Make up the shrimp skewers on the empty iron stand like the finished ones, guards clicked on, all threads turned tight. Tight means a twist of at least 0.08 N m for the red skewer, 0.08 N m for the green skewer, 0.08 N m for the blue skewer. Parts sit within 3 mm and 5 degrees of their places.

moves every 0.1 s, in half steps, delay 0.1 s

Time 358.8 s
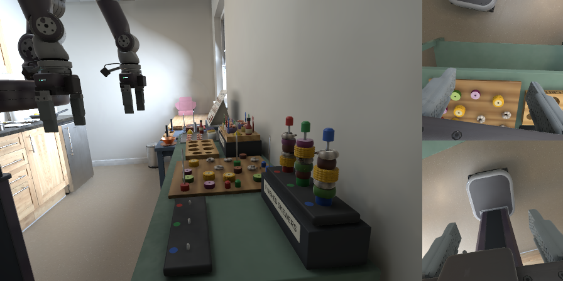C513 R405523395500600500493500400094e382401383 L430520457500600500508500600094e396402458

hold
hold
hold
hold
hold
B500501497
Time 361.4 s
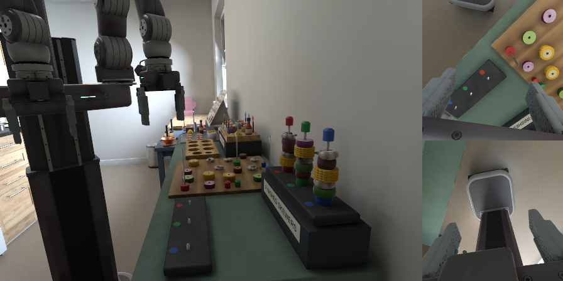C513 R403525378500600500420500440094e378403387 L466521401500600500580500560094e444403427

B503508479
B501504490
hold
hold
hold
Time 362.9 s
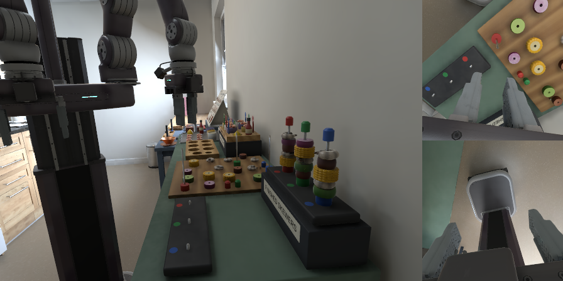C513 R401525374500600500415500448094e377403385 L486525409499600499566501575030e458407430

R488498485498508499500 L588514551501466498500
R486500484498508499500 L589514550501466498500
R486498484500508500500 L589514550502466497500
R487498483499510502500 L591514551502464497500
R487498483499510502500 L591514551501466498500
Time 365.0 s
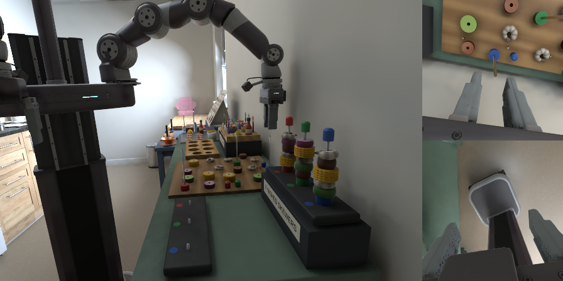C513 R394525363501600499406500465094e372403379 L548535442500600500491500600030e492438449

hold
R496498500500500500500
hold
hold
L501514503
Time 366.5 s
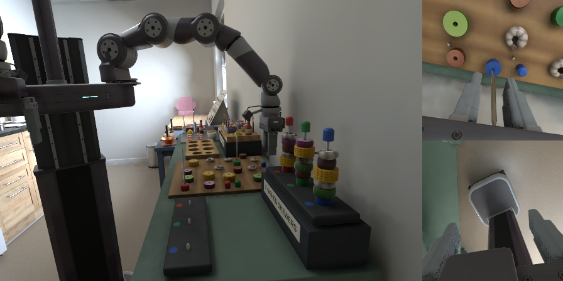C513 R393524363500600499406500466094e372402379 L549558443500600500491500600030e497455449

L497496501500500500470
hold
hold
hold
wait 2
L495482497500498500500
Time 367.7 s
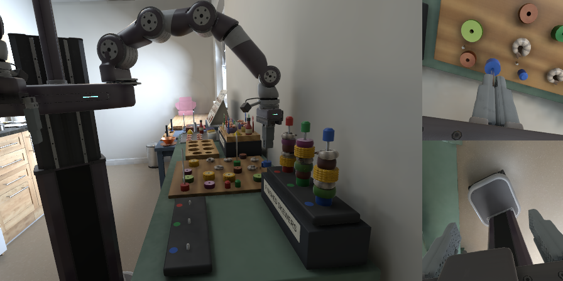C513 R393524363500600499406500466094e372403379 L544550437500600500478500598004e494446445

L436484414499452502500
L436490411499452502500
L437496410500450500500
L437498410500450500500
L434500410500452500500
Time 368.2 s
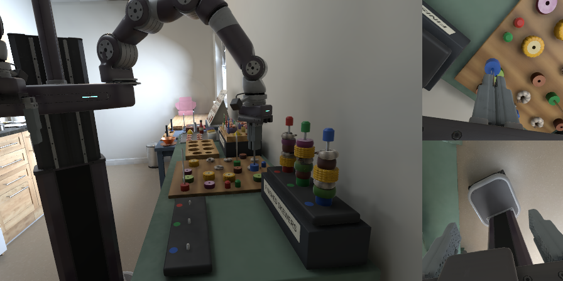C513 R393524363500600499406500466094e372402379 L527546412500600501436500577004e484436428

L434500410500452500500
L436500411498452499500
L436500411497452501500
L437500410499452502500
L438500411500452500500
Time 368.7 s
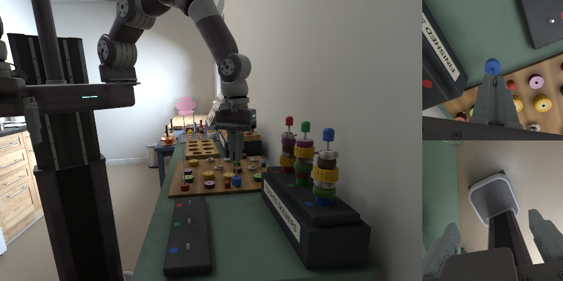C513 R393524363500600499406500466094e372402379 L510547389500600500409500542004e474436414

L437500413500452500500
L437500410498452499500
L437500410498452499500
L437500413498452499500
L441500415498454499500
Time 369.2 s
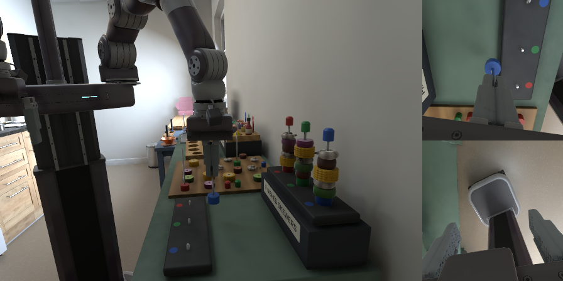C513 R393525363500600499406500466094e372402379 L494547366500600501400500500004e463439400

L446500421497458501500
L456500439499466502500
L469500459500476500500
L484500480
hold
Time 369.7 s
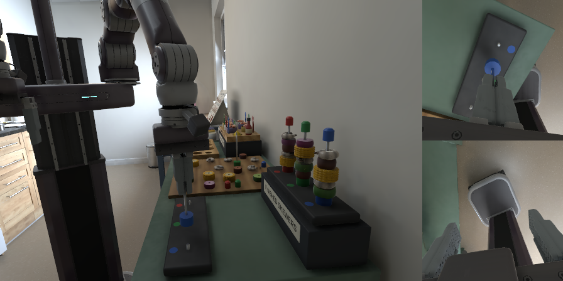C513 R393525362500600500406500466094e372402379 L483548350500600501404500471004e457443394

hold
hold
hold
hold
L502498501
hold
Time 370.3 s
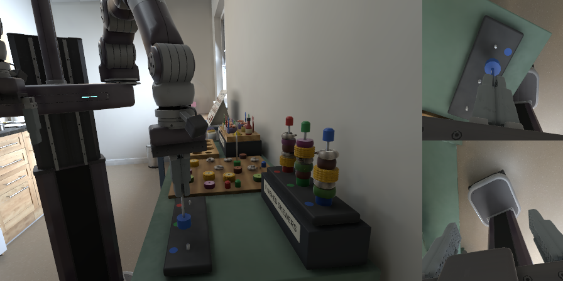C513 R393525362500600500406500466094e372402379 L482548349500600500405500470004e457443393

hold
hold
L502500489500498500500
L505504477
L506510473
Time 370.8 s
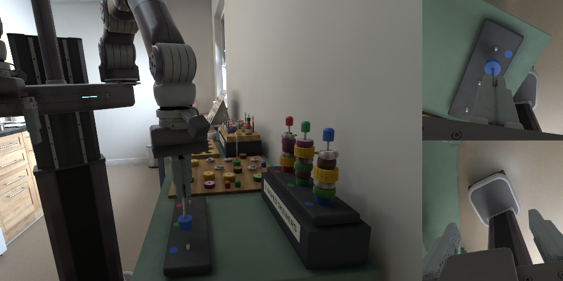C513 R393524363500600500406500466094e372402379 L483548348500600501405500469004e457444393

L506512475
L504514483
R498498503 L501512491
L498512499
L499512502
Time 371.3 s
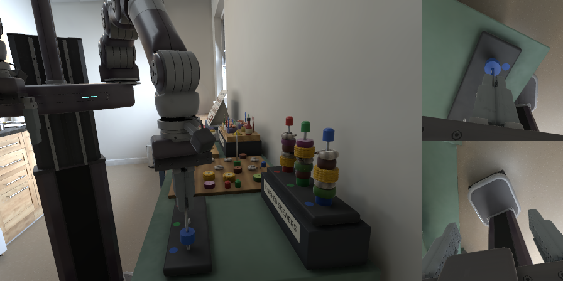C513 R393524363500600500406500466094e372402379 L485552343500600501405500469004e457452390

L498516503
L499518502
L498512503
L499502502
hold
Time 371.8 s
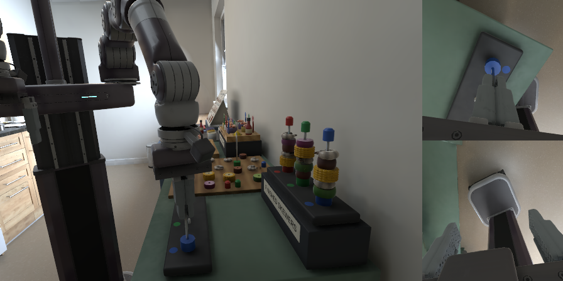C513 R393524363501600500406500466094e372402379 L484555343500600500405500469004e458455390

hold
L499502502497546501500
L502502501497592501500
L502502501499616502500
L502502501499616502500
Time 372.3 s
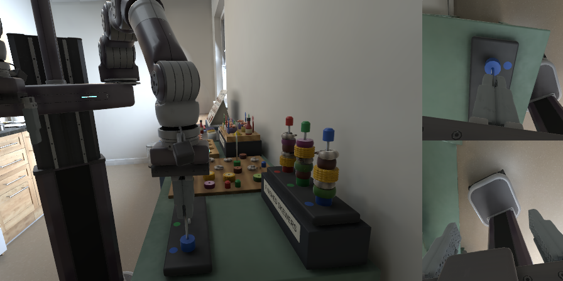C513 R393524363501600500406500466094e372402379 L484555343500600500402500521004e458455390

L500502500499618502500
L500502500499616502500
L500502500499616502500
L500502500499616502500
L500502500501616503500
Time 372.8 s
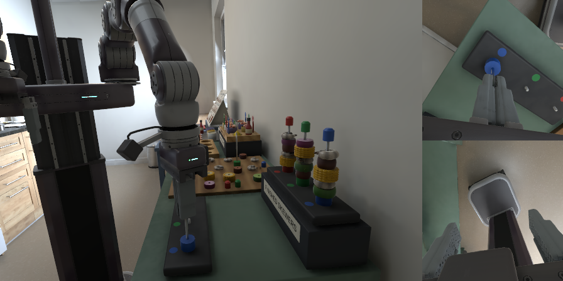C513 R393524363500600500406500466094e372402379 L485555343501600500469501595004e458455390

L500502500501616503500
L500502500501618503500
L500502500501618503500
L500502500501618503500
L500502500500616500500
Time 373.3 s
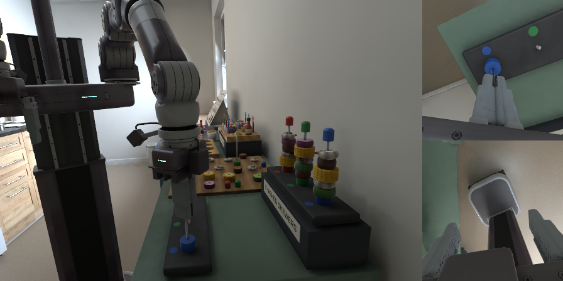C513 R393524363500600500406500466094e372402379 L485555342500600499559500581004e458455390

L500502500500616500500
L499502502500618500500
L499502502500618500500
L499502502500616500500
L499502502500616500500
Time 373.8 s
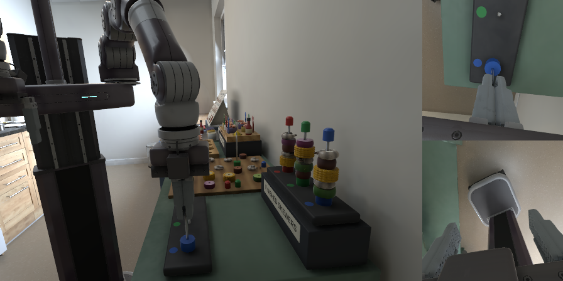C513 R393524363500600500406500466094e372402379 L484555342500600500599500490004e458455390

L499502502499616502500
L499502502499616502500
L499502502500616500500
L499502502500618500500
L499502502499616502500
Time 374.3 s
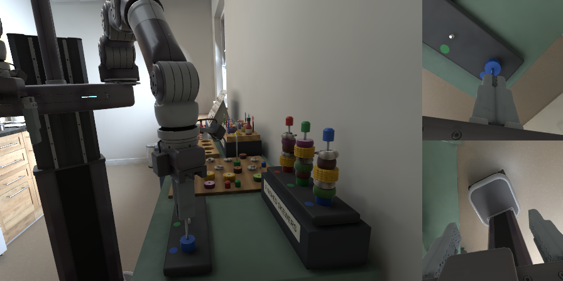C513 R393524363500600500406500466094e372402379 L484555342500600500532500405004e457455390

L499502502499618502500
L499502502500616500500
L501502503500618500500
L501502503500608500510
L499502502500570500500
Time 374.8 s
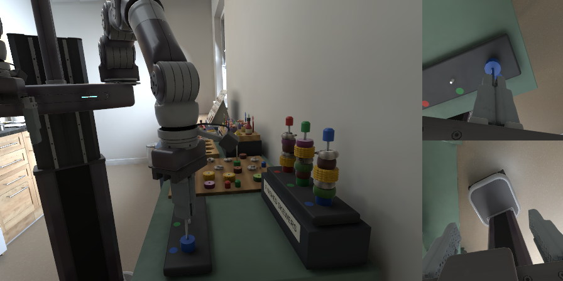C513 R393524363500600500406500466094e372402379 L484555343500600499442500418005e458455390

L499500502502528501500
hold
L499496502500492500500
L499498502498454499500
L499498502500412500500
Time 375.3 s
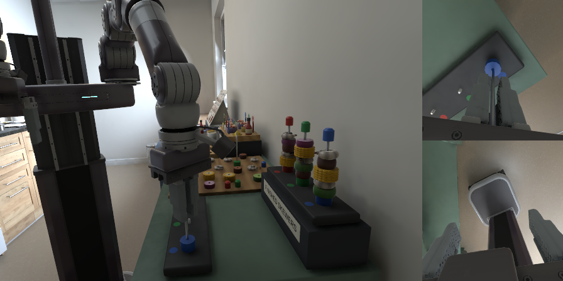C513 R393524363500600500406500466094e372402379 L484556343500600500436500423014e458455390

L499498502500390500500
L499498502501384498500
L499498502501384498500
L497496501500384500500
L499496502500384500500
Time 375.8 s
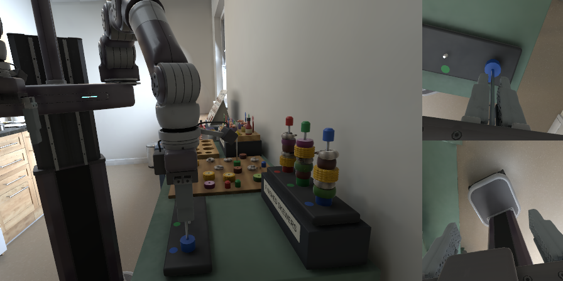C513 R393524363500600500406500466094e372402379 L484556343500600500522500402014e458456390

L499498502500384500500
L499498502501384498500
L499498502501384498500
L499498502500386500500
L499498502500384500500
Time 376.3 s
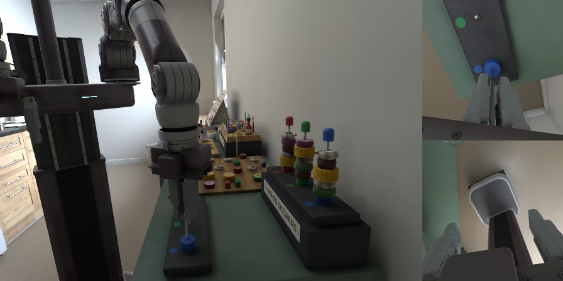C513 R393524363500600500406500466094e372402379 L485556342500600500596500470014e458455390

L499498502500386500500
L497498501500386500500
L499498502500384500500
L499498502500384500500
Re500500500 L499498502500384500500e503498495
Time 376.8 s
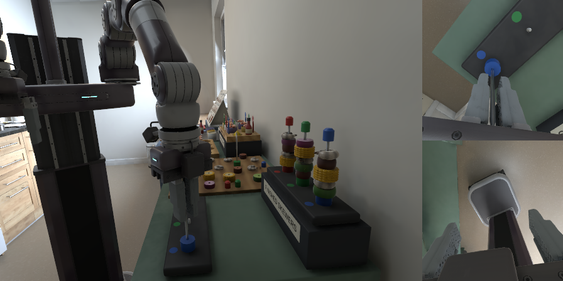C513 R393524363500600500406500466094e372402379 L485556342500600500574500568014e458455390

L499498502500386500500
L499498502500386500500
L499498502500386500500
L499496502501384498500
L499498502501384498500
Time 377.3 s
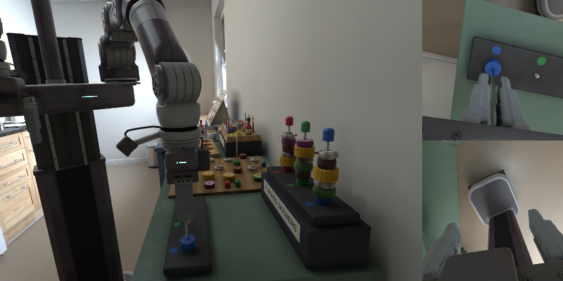C513 R393524363500600500406500466094e372402379 L485556342500600500468500595014e458455390

L497498501500386500500
L496498502500392500500
L499498502500432500500
L499498502500472500500
hold
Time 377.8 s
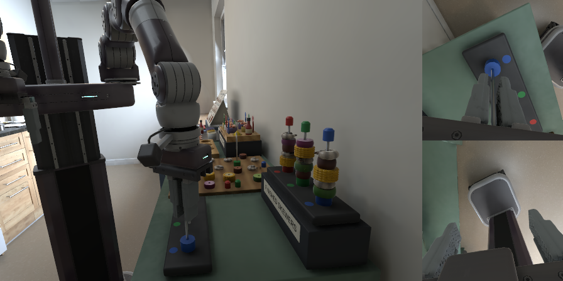C513 R393524363500600500406500466094e372402379 L485556342499600500414500550014e458455390

L499498502500500500486
hold
L499498502
hold
hold
hold
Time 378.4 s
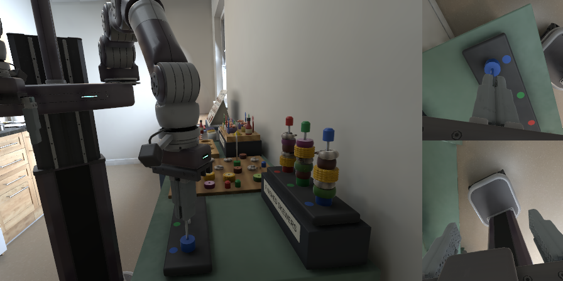C513 R393524363500600500406500466094e372402379 L484556343500600500413500550004e458455390

L499498502500548500500
L499498502500594500500
L499498502501614503500
L499498502501614503500
L499498502501616503500
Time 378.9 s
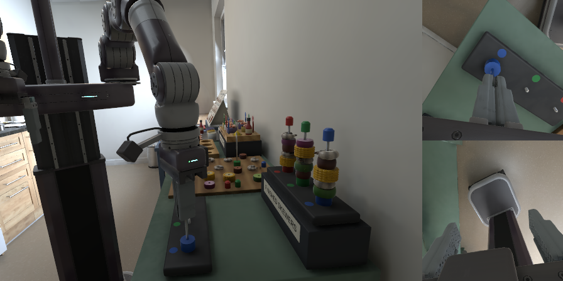C513 R393524363500600500406500466094e372402379 L484556343500600500469500595004e458455390

L499498502501616503500
L499498502501614503500
L499498502501616503500
L499498502501616503500
L499498502502616501500
